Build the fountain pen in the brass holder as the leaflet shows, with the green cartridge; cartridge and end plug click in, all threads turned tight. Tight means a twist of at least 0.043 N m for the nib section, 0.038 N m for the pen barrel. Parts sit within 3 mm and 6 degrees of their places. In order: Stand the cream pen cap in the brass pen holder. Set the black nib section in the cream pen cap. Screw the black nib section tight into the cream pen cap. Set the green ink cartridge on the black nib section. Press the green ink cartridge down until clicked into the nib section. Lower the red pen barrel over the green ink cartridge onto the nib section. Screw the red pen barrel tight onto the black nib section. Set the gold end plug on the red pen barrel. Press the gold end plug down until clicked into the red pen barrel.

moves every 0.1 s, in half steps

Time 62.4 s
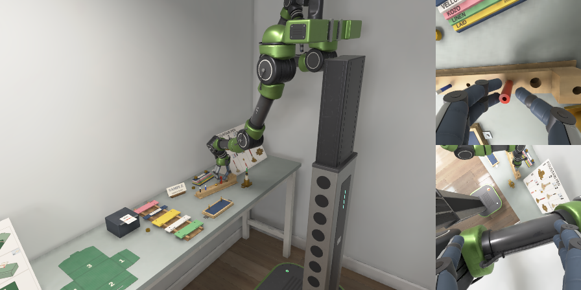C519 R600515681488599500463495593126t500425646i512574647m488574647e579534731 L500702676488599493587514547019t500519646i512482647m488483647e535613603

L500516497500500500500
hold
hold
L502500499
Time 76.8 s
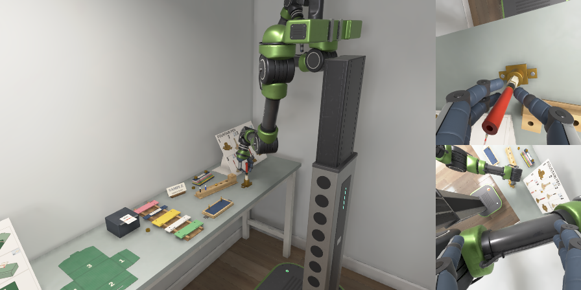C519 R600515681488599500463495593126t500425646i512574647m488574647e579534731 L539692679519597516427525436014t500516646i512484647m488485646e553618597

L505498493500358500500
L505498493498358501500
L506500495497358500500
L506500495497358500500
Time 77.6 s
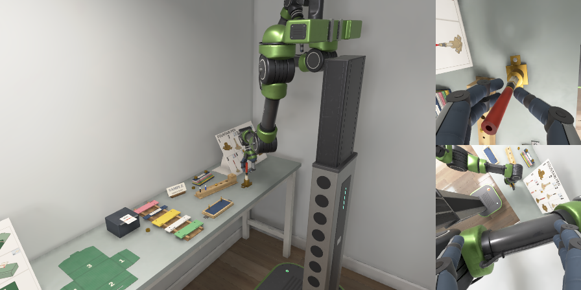C519 R600515681488599500463495593126t500425646i512574647m488574647e579534731 L540692680483597519565525428014t500516646i512484647m488485646e552618598

L504498502499358498500
L504498502500358497500
L503498503502358499500
L501498502502358499500
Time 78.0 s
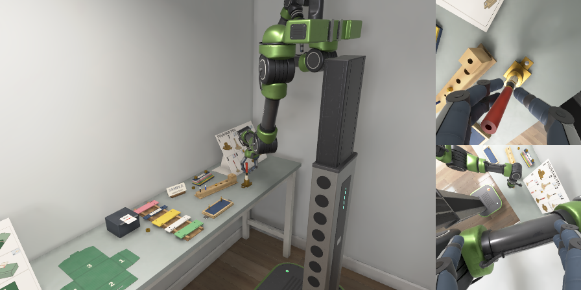C519 R600515681488599500463495593126t500425646i512574647m488574647e579534731 L540692680475597503596525486014t500516646i512484647m488485646e552618596

L500498503500360500500
L500498503502360499500
L497500503502360499500
L497500503503358500500
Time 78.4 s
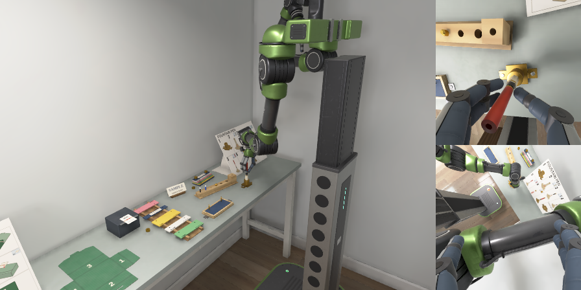C519 R600515681488599500463495593126t500425646i512574647m488574647e579534731 L540692680482597483571525566014t500516646i512484647m488485646e552619594

L496498501501358502500
L497498503503366500500
L498498501503402500500
hold
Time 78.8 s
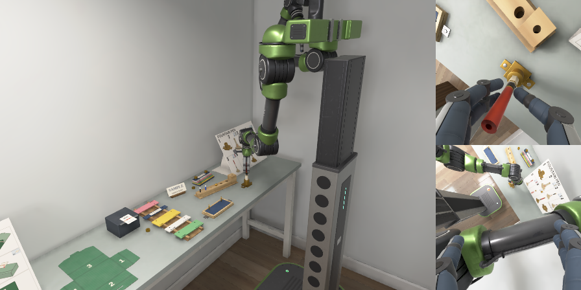C519 R600515681488599500463495593126t500425646i512574647m488574647e579534731 L539692681497597475509525596014t500516646i512484647m488485646e553619593

hold
hold
L500498497500498500500
hold
hold
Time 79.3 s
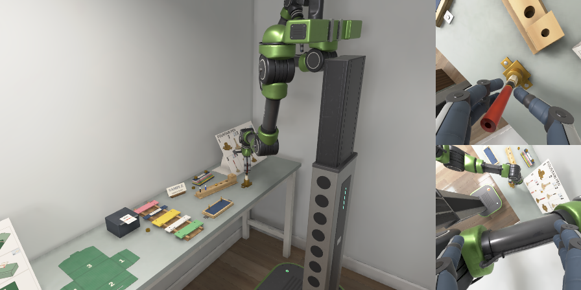C519 R600515681488599500463495593126t500425646i512574647m488574647e579534731 L539692681500597475500525597014t500516646i512484647m488485646e553619593

Lt500495500i500506500m500505500
L500500497500502500500
L500500497500506500500t500495500i500506500
L500498497500514500500t500495500i500506499m500505500
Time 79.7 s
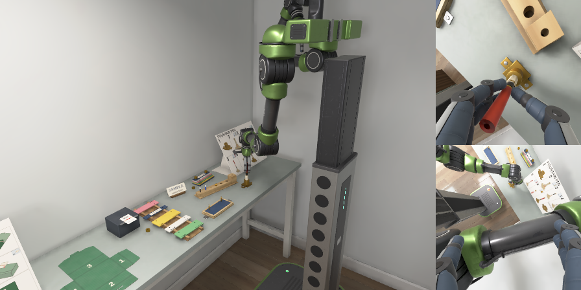C519 R600515681488599500463495593126t500425646i512574647m488574647e579534731 L539692681500597475500525597006t500512646i512489647m488489647e553619593

L502498496500550500500t500500499i500501499m500505500
L505498496500588500500t500497498i500503498m500501499
L506500495500620500500t500494497i500505498m500503498
L508500494502634499500t500491496i500507497m500504497
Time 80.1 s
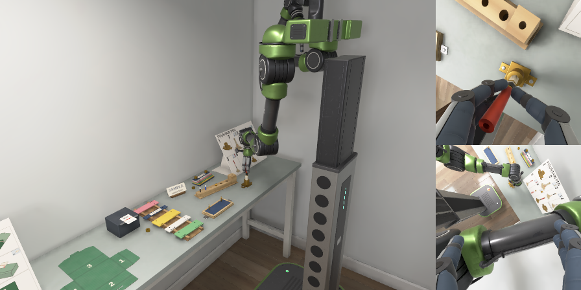C519 R600515681488599500463495593126t500425646i512574647m488574647e579534731 L540692680488597478545526585004t500511645i512491646m488491646e553619593

L508498494502640499500t500491497m500505498
L505498493500640497500m500505498
L505498493500642497500i500507498
L502498493500642497500
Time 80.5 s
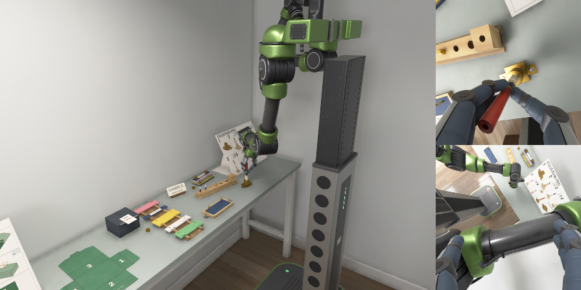C519 R600515681488599500463495593126t500425646i512574647m488574647e579534731 L540692680476597493593525528002t500510645i512491647m488491646e552619595

L501498492502642499500
L500498490499640498500
L500498490499640498500
L498498491499640498500
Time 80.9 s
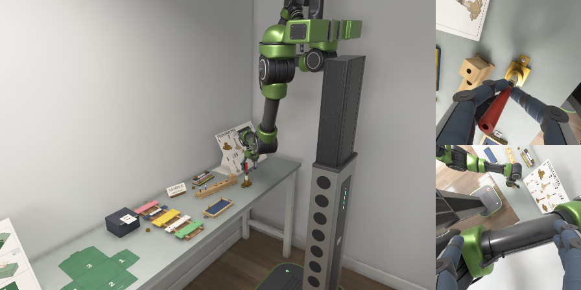C519 R600515681488599500463495593126t500425646i512574647m488574647e579534731 L540692679478597512585525454002t500510645i512491647m488491646e552618596

L496498493499640498500
L495498494500640500500
L495500494500640500500
L496500495500640500500
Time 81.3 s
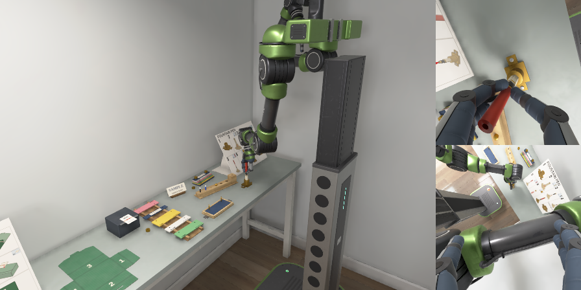C519 R600515681488599500463495593126t500425646i512574647m488574647e579534731 L539692679493597524529525408002t500511645i512491647m488491646e552618598

L495500497497642500500
L495498497497642500500
L494498499498642501500
L494498499500640500500
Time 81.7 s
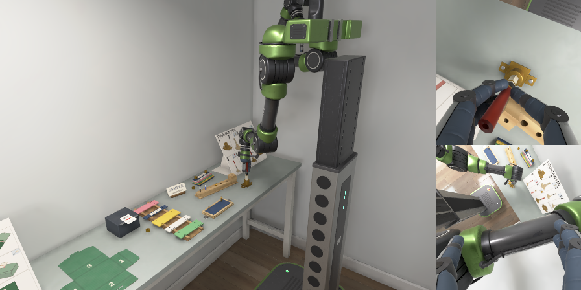C519 R600515681488599500463495593126t500425646i512574647m488574647e579534731 L539692679512597522455525415002t500511645i512491647m488491646e552617598

L496498501500640500500
L496500501498640501500
L497500503500642503500
L500500503501642502500
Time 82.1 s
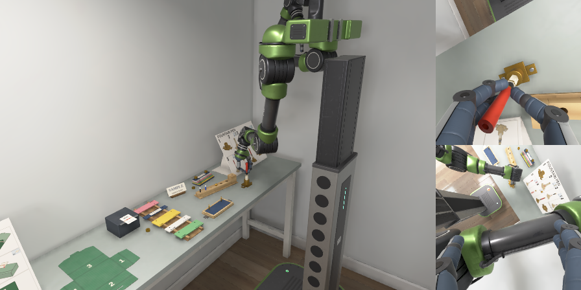C519 R600515681488599500463495593126t500425646i512574647m488574647e579534731 L538692680523597509411525463002t500510645i512491647m488491646e553618597

L500498503501642502500
L501498504501640502500
L503498503501640502500
L503498503500640500500
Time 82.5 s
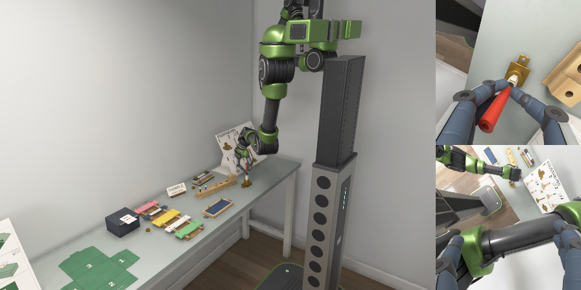C519 R600515681488599500463495593126t500425646i512574647m488574647e579534731 L538692681522597488415525546002t500511645i512491647m488491646e553619595

L504498502500640500500
L504498502503634500500
L503498500503598500500
hold
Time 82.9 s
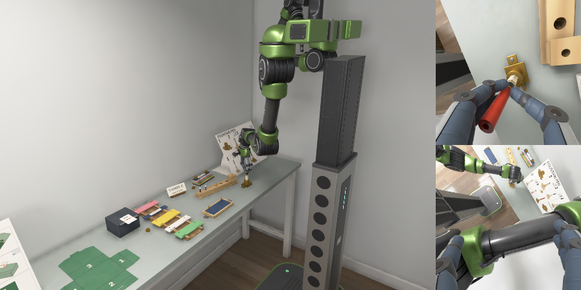C519 R600515681488599500463495593126t500425646i512574647m488574647e579534731 L539692681511597477458525587002t500510645i512491647m488491646e553619593

hold
hold
hold
hold
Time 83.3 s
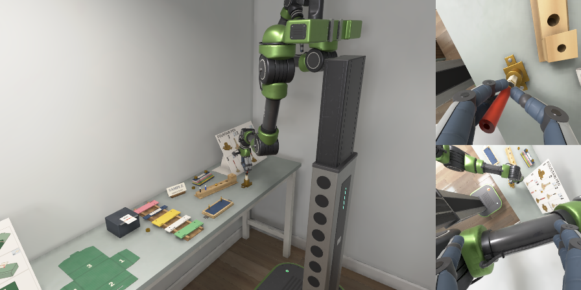C519 R600515681488599500463495593126t500425646i512574647m488574647e579534731 L539692681508597477466525591002t500510645i512491647m488491646e553619593

Lt500493497i500505497m500504498
L500500497500492500500t500499499i500500499m500500499
L499498496500456500500t500504500i500495499m500495500
L498498494500414500500t500506501i500494500m500494501
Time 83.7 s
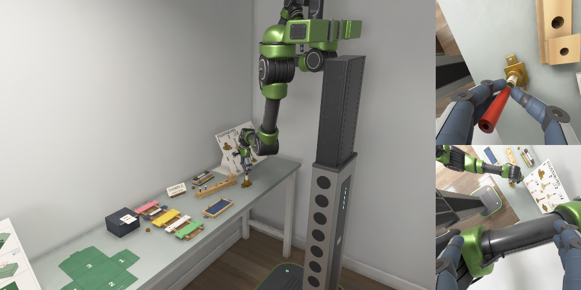C519 R600515681488599500463495593126t500425646i512574647m488574647e579534731 L539692681511597478456525586007t500513645i512489646m488488646e553619593

L496498493500382500500t500506501i500494500m500494501
L495498494501366502500m500497501
L495498494501360502500t500501500i500499500m500499500
L495498494501358502500
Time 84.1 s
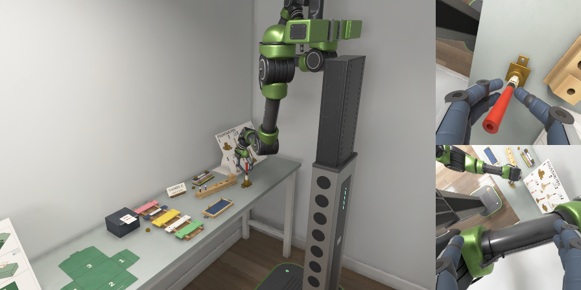C519 R600515681488599500463495593126t500425646i512574647m488574647e579534731 L538692680524597491410525535016t500517646i512484646m488484647e553619594

L496498493501358502500
L498498491500358503500
L501498492498358501500
L502498490498358501500
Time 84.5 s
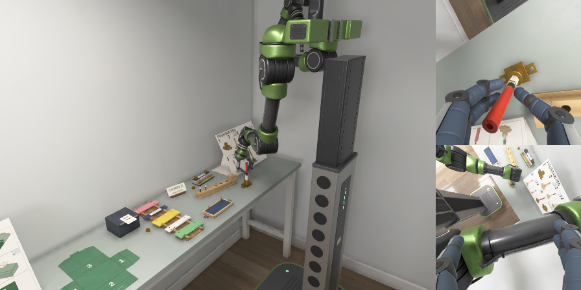C519 R600515681488599500463495593126t500425646i512574647m488574647e579534731 L538692680524597508408525469015t500517646i512484646m488484647e553618596

L504498492500360500500
L504498492498360501500
L505498493498360501500
L505498493498358501500
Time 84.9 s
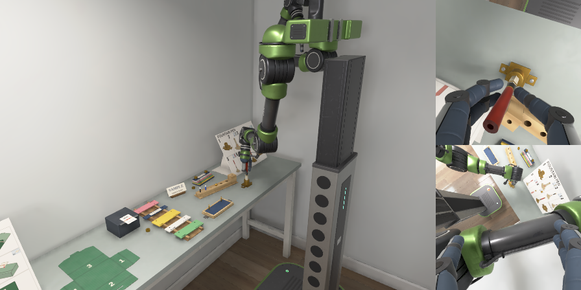C519 R600515681488599500463495593126t500425646i512574647m488574647e579534731 L539692679509597523466525409015t500517646i512484646m488484647e553618598

L505500493500358500500
L506500495500358500500
L505498496499358498500
L506498498499358498500
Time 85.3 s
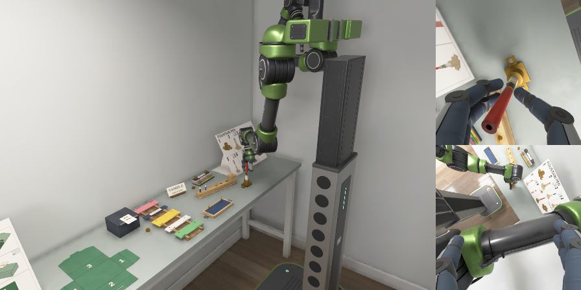C519 R600515681488599500463495593126t500425646i512574647m488574647e579534731 L540692679489597523541525412015t500517646i512484646m488484647e552618598

L504498499499358498500
L506498501500358500500
L504498502500358500500
L504498502500358500500
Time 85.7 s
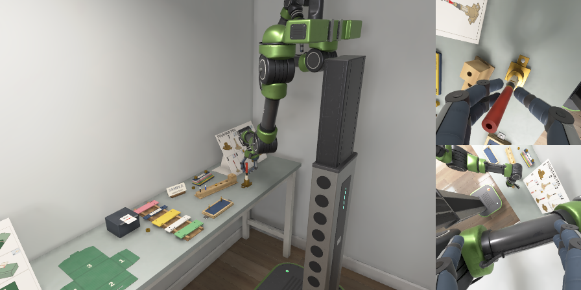C519 R600515681488599500463495593126t500425646i512574647m488574647e579534731 L540692680476597508591525468015t500517646i512484646m488484647e552618597

L503498503502358499500
L501498504502358499500
L500498503502358499500
L500500503502358499500
